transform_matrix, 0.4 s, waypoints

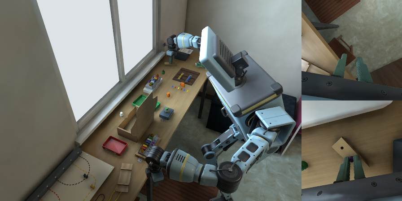R 203 -840 818, 1 -1 -100, -66 -76 0, 11. L 612 258 865, 0 0 -100, -6 100 0, 26. Base. Camera 756 835 1941, -16 -73 -67, -97 22 -1
right matrix: 0.755 -0.655 0.006 0.203 -0.655 -0.755 -0.011 -0.840 0.012 0.004 -1.000 0.818; gripper: 0.011
left matrix: -0.998 -0.065 -0.002 0.612 -0.065 0.998 0.003 0.258 0.002 0.003 -1.000 0.865; gripper: 0.026
base: 0.000 0.000 0.000

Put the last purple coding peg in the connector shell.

right matrix: 0.756 -0.655 0.006 0.203 -0.655 -0.756 -0.011 -0.839 0.012 0.004 -1.000 0.838; gripper: 0.000
